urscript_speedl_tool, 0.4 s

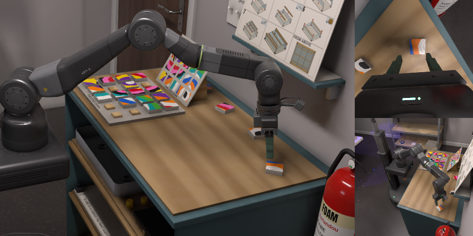R 337 831 1489, 16 99 -3, -14 -1 -99, 64. Base. Camera 905, 3 45 89, 100 -7 0

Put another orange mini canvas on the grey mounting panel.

speedl(in_tool([0.044, 0.030, 0.025, 0.00, 0.03, 0.14]), a=5)
rq_move(107)
set_base([0.000, 0.000, 0.000])
